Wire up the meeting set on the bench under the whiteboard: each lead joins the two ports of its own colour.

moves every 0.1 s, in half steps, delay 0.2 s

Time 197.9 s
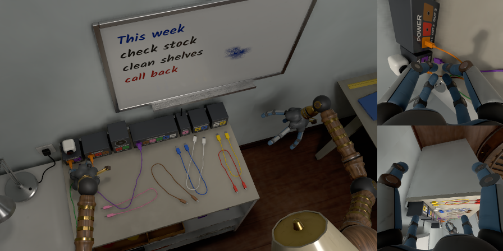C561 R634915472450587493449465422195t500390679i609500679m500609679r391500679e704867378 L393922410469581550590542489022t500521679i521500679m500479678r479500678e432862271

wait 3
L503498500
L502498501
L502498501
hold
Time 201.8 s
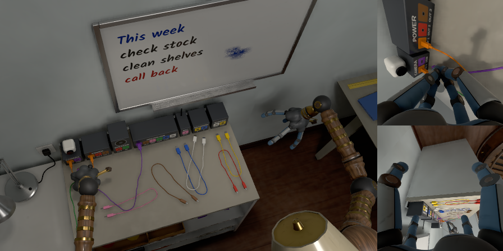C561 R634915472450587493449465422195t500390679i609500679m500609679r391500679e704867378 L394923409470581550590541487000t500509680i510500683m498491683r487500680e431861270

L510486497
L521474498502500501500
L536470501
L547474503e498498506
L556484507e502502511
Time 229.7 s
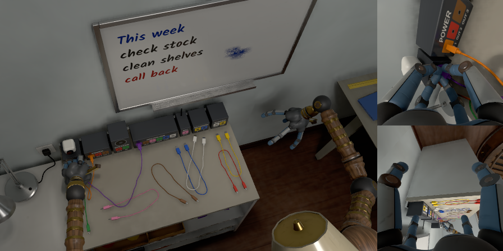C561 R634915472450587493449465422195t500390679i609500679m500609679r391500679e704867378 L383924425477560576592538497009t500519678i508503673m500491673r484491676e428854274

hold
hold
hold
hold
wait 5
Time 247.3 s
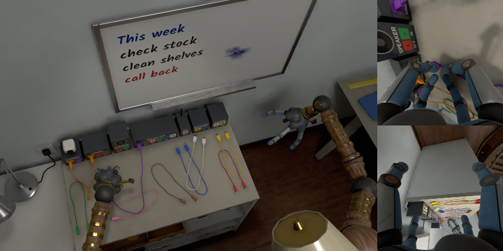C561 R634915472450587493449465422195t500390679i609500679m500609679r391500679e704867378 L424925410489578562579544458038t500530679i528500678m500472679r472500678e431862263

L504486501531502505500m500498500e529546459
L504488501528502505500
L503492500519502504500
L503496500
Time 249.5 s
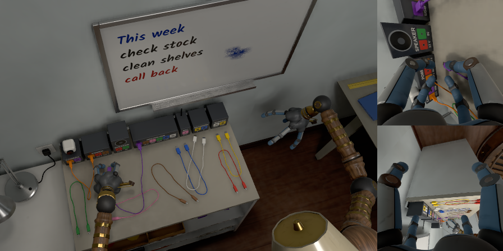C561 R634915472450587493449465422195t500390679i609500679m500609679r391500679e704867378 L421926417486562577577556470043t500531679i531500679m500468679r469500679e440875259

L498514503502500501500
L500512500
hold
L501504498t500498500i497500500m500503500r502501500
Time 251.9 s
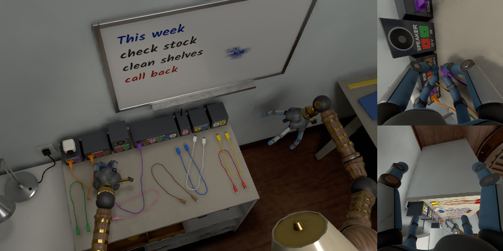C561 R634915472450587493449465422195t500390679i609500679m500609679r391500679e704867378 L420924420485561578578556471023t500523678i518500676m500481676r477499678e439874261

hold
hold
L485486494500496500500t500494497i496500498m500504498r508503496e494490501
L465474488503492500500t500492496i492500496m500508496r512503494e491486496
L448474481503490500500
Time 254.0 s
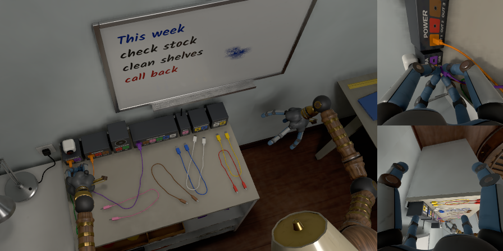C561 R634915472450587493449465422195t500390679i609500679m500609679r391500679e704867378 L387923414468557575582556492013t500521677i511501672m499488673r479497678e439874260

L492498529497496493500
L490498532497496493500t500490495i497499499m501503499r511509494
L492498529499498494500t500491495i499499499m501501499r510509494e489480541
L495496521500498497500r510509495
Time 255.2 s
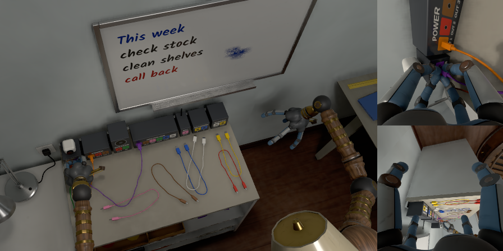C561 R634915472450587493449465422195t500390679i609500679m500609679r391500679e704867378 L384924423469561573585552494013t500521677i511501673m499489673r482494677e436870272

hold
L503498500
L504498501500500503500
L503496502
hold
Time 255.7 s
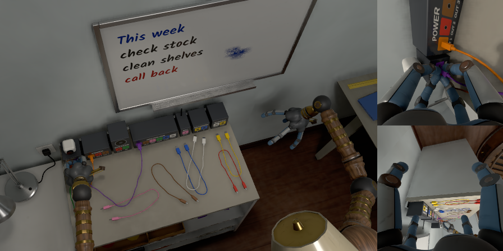C561 R634915472450587493449465422195t500390679i609500679m500609679r391500679e704867378 L384924423468561573585552494013t500521677i511501673m499489673r482494676e436870272

Lt500491496i496499498m501504498r511506494
Lt500489494i493499496m501507496r514506492
Lt500487493i491499494m501509494r517506490
Lt500486491i489499492m501511492r520507488
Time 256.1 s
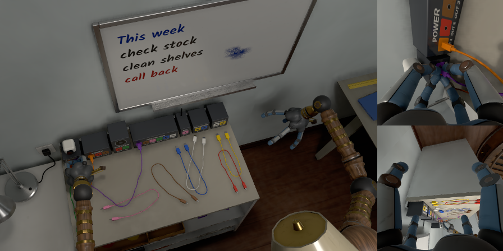C561 R634915472450587493449465422195t500390679i609500679m500609679r391500679e704867378 L384924423468560573585553494011t500520677i510501673m499490673r482493676e436870272

Lt500484491i487498491m501513491r522508486
Lt500483490i485497490m502514490r525508484
Li486496491m502513491
L501498498t500486492i489496493m502511493r522509487
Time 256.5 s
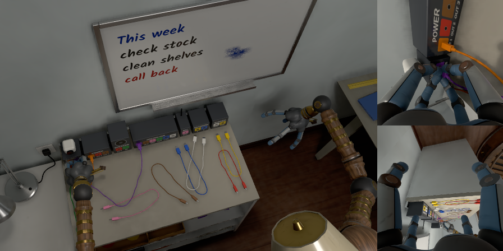C561 R634915472450587493449465422195t500390679i609500679m500609679r391500679e704867378 L384924424468560573585553494006t500518676i507504670m498493671r483491675e436870272

Lt500490495i495496498m502505498r515509492
L501498496t500493496i499496500m502500500r511509494
L502498494t500493496m502501500
Lt500495497i502496501m502498501r508509496
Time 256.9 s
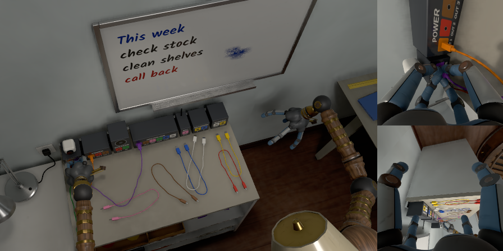C561 R634915472450587493449465422195t500390679i609500679m500609679r391500679e704867378 L384924423468560573585553494007t500518677i508504672m498492671r483491676e436870272

Lt500498499i504497503m501495503r504509499
hold
Li502498501
hold
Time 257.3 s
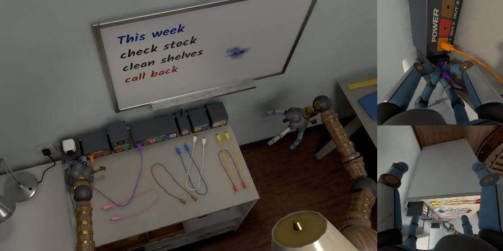C561 R634915472450587493449465422195t500390679i609500679m500609679r391500679e704867378 L384924423468560573585553494013t500520678i511501674m500488674r482493677e437870271

L501498496501500498500
L499500494506500492500
L498500496509500484500
L496502495510500482500
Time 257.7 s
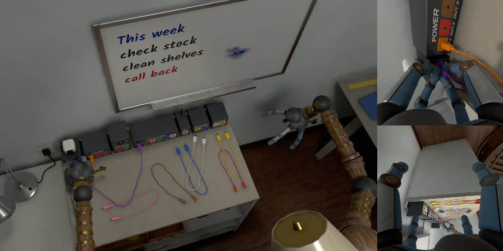C561 R634915472450587493449465422195t500390679i609500679m500609679r391500679e704867378 L384924423469560574585552494015t500521678i513500674m500486675r482494677e437871271

L498500496509502487500
hold
L500498497501500498500t500495498
L501498498
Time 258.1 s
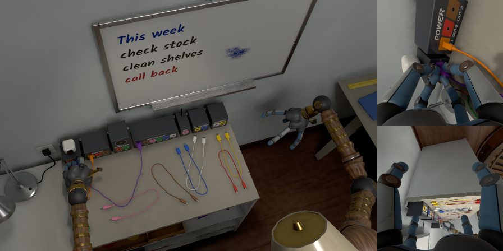C561 R634915472450587493449465422195t500390679i609500679m500609679r391500679e704867378 L384924422476558578591542497015t500521678i513500674m500486675r482494677e436870270

hold
hold
L501496498
L501494498503500500500
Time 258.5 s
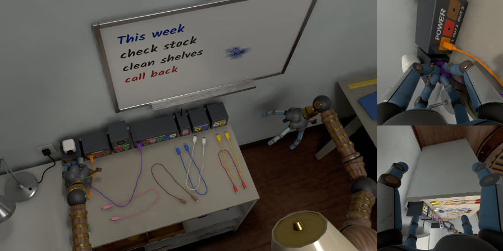C561 R634915472450587493449465422195t500390679i609500679m500609679r391500679e704867378 L384924422476558578591542497016t500521679i513500674m500486675r482494677e436870270

Le498496503
L503496500503500500500
hold
hold
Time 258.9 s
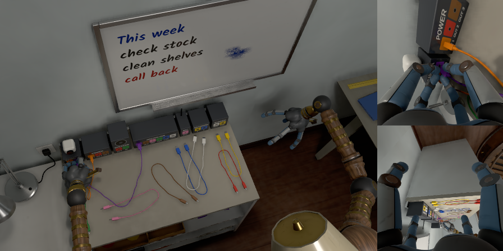C561 R634915472450587493449465422195t500390679i609500679m500609679r391500679e704867378 L384924422476557579591542498016t500522679i513500674m500486675r482494677e436870269

hold
hold
L502496501503500500500
hold
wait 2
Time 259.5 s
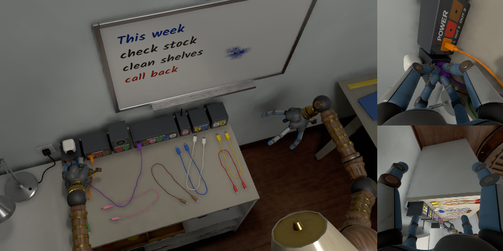C561 R634915472450587493449465422195t500390679i609500679m500609679r391500679e704867378 L384924423476556579591541498016t500522679i513500674m500486675r482494677e436870269

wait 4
L500498500
L499498502
hold
L499498504t500493496i498500499m500502499r507506496
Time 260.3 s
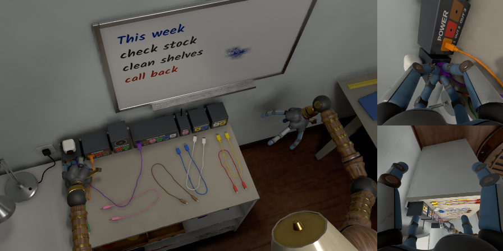C561 R634915472450587493449465422195t500390679i609500679m500609679r391500679e704867378 L383924423476556579591541498016t500522679i513500674m500486675r482494677e436870270

Lt500491496i496500498m500504498r509506495
Lt500490495i494500497m500506497r511506494
Lt500489495i493500496m500507496r513506494
Lt500488494i492499496m501508496r514507493
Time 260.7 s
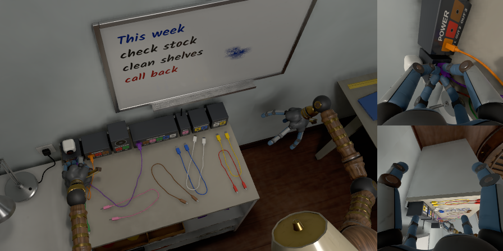C561 R634915472450587493449465422195t500390679i609500679m500609679r391500679e704867378 L383924423476556579591541498013t500521678i511501674m499488674r483493676e436870270

Li492499496m501508495r515507492
Lt500488494i493498496
Lr515508492
hold
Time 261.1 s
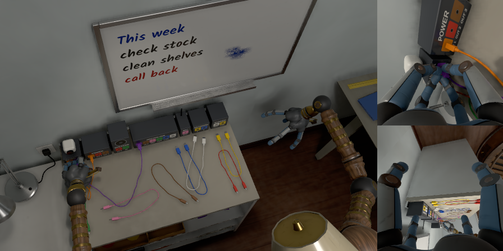C561 R634915472450587493449465422195t500390679i609500679m500609679r391500679e704867378 L383924423476556579591541498009t500519678i508503673m499491673r483492676e436870270

Lt500486492i490497494m501510494r519508489
L499500502t500481488i483497488m501518488r527508483
L498500503t500480488i482497487m501519487r528508482
L497500505
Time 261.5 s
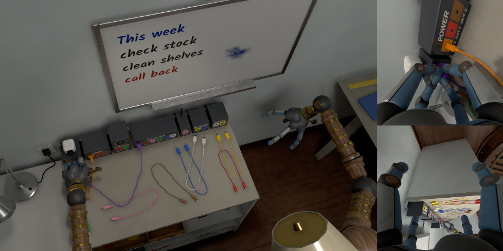C561 R634915472450587493449465422195t500390679i609500679m500609679r391500679e704867378 L384924423476556579591541498007t500518677i507503672m498491672r483491676e436870270

L498500506
L497502508
L496504509
L496504512
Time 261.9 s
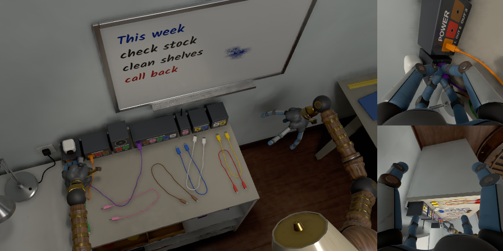C561 R634915472450587493449465422195t500390679i609500679m500609679r391500679e704867379 L383924424476556579591541498004t500517677i506504672m499493671r484490676e436869271

L496504512
L496504512
hold
hold
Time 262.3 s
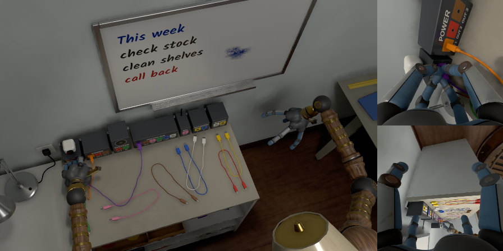C561 R634915472450587493449465422195t500390679i609500679m500609679r391500679e704867379 L383924424476556579591541498004t500517677i506504672m499493671r484490676e436869272

L499506509
hold
L500508507
L500510507
L500512510
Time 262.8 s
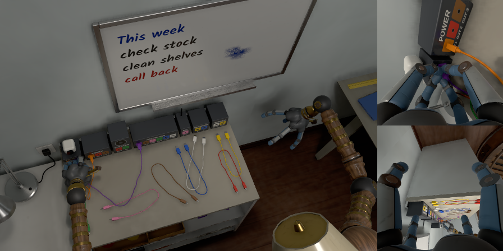C561 R634915472450587493449465422195t500390679i609500679m500609679r391500679e704867379 L383924424476556579591541498004t500517677i506504672m499493671r485490675e436870272

hold
hold
L498510510
hold
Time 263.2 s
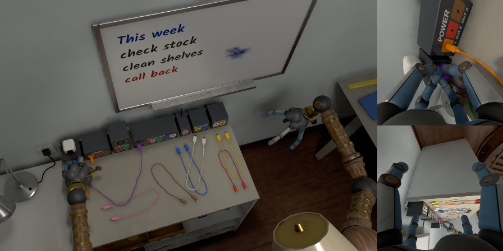C561 R634915472450587494449465422195t500390679i609500679m500609679r391500679e704867379 L383924425476556579591542499004t500517677i506505672m499493671r485490675e436870272

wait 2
L499508512t500479487i480495485m500519486r529510480
L498508513t500478486r530510479
L497508515m500520485
L497508515
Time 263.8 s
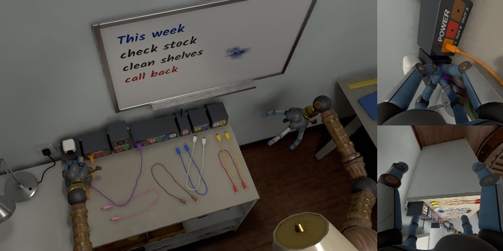C561 R634915472450587493449465422195t500390679i609500679m500609679r391500679e704867379 L383924425475556579591541499004t500517677i506505672m500493671r485490675e436870272

L496510517
hold
L495508514
hold
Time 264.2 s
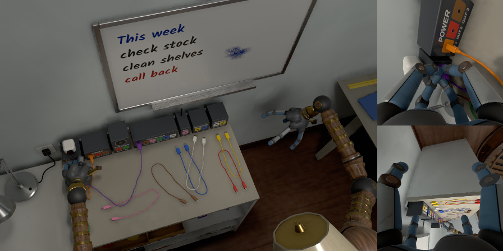C561 R634915472450587494449465422195t500390679i609500679m500609679r391500679e704867379 L383925426476556579591541499004t500517677i506505672m500494671r486489675e436870274

hold
hold
L499502504t500482489i485495489m500514490r524511484
L501500498t500484491i487496492m500512493r521508487
Lt500490494i495496496m500504497r514508491
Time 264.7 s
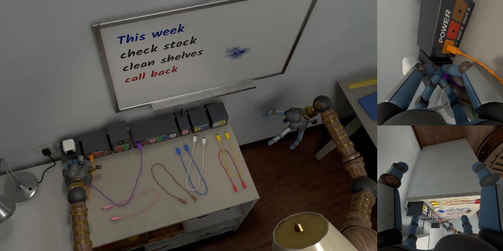C561 R634915472450587494449465422195t500390679i609500679m500609679r391500679e704867379 L383925426476556579591541499004t500517677i506505672m500494671r486489675e436870274

L501498498t500502499i510496503m500489504r499508499
L501496498t500511501i521496506m500479507r487508503e495490507
L501494498t500512502i521496507m500479507r485508504
L503490495t500511502i518497506r484509504
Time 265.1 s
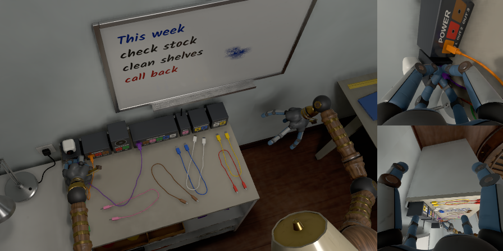C561 R634915472450587493449465422195t500390679i609500679m500609679r391500679e704867378 L383925426476556579591541498011t500519677i511503673m501489673r484490675e436869273

L505482493t500504501i518496507m501487505r487507503
L506472492t500500501i517496506m501490504r491507502
L509466487500502500500t500496500i509498504m501496502r497503500
L523468482500510500500t500497499i497500499m501503499r506500498
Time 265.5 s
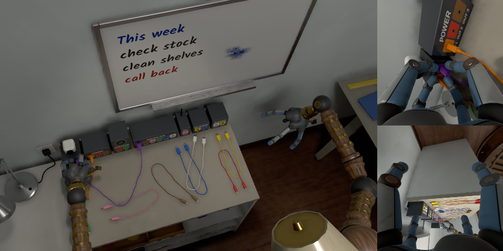C561 R634915472450587493449465422195t500390679i609500679m500609679r391500679e704867378 L383922424476556579591542498039t500531679i525501677m499472678r467500679e436869270

L536472476500520500500t500494497i487501495m500512495r514498495
L547476474499528502500t500492495i482501492m500516492r518498493e475456470
L554482475499534502500t500501501i500500501m500499501r502499501e477458477
L555486477499538502500t500502502i503500502m500497502r497500502e487476484
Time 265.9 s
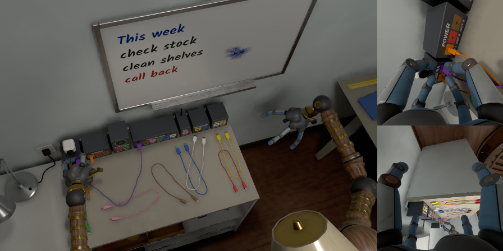C561 R634915472450587493449465422195t500390679i609500679m500609679r391500679e704867378 L390916421484556581590542489030t500525677i524500677m500476677r474501677e432863263

L558490480498538503500t500499500i500500501m500501500r499500500
L560490481498538503500t500502501i504500502m500496502r497500502
L559490482499538502500r497500502
L557494481500538500500
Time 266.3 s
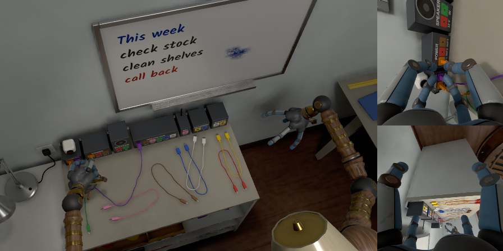C561 R634915472450587493449465422195t500390679i609500679m500609679r391500679e704867378 L403913416504557582583544465026t500524677i522500677m500478676r476500676e431861258

L557494481500538503500
L559494482500538503500e502504514
L557494484500536503500
L557496484500536503500
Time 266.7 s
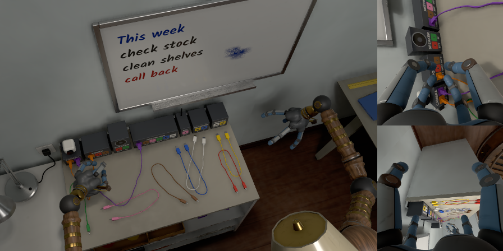C561 R634915472450587493449465422195t500390679i609500679m500609679r391500679e704867378 L416912412526558578568546443035t500527679i527500679m500473679r473500679e432863259

L559498485499538502500
L559498485499538502500
L557498484500536503500e497494529
L557498484502536501500e495492531
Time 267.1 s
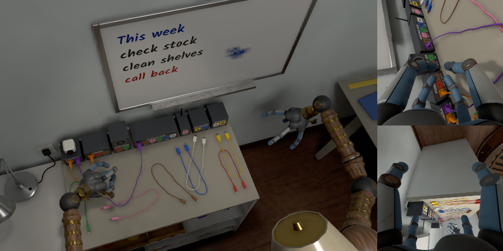C561 R634915472450587493449465422195t500390679i609500679m500609679r391500679e704867378 L431912408547558566547547425035t500527679i527500679m500473679r473500679e433864263

L557498484502536501500
L557498484500538503500
L558500487500538503500
L558500487502536501500
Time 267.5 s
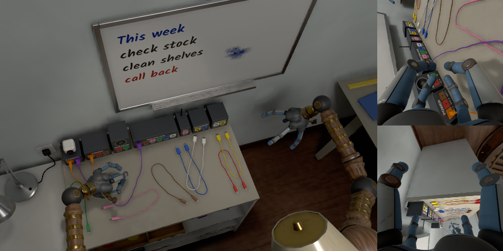C561 R634915472450587493449465422195t500390679i609500679m500609679r391500679e704867378 L443912404561559554527549417035t500527679i527500679m500473679r473500679e432863268

L559500485502536501500e499490540
L559500485503536502500
L557502484502536504500
L559502485502536501500
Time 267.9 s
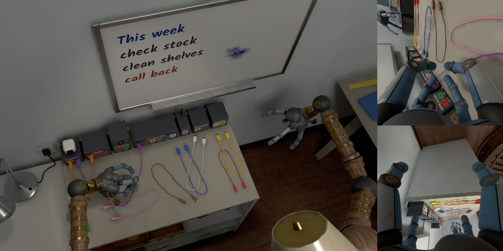C561 R634915472450587493449465422195t500390679i609500679m500609679r391500679e704867378 L456912401572559536502550414035t500527679i527500679m500473679r473500679e432862275

L558502487502536501500e503490551
L558502487502536501500e503488551
L559502485502536501500e508492552
L562506485502536501500e511496551
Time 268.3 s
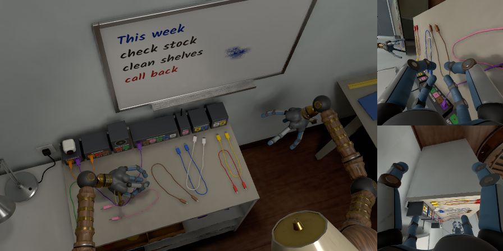C561 R634915472450587493449465422195t500390679i609500679m500609679r391500679e704867378 L471913397579560513474552419035t500527679i527500679m500473679r473500679e432860284

L561506486503536502500e512496552
L561508486504536501500e514498554
L562508485503534500500
L562510485502534501500
